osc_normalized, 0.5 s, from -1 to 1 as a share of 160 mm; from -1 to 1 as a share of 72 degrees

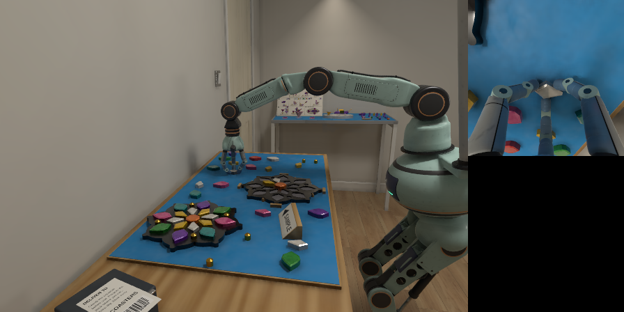R 666 14 28, -1 0 -100, 96 -27 -1, 29, tips 0 -22 147, 20 11 147, -20 11 147. Base. Camera 359 1228 433, 24 -94 -26, -97 -24 -3

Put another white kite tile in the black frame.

[-0.003, 0.002, 0.060, 0.000, 0.000, 0.000, 0.82, 0.000, 0.001, -0.001, -0.006, 0.000, -0.005, 0.009, -0.001, -0.006, 0.000, 0.000, 0.000]
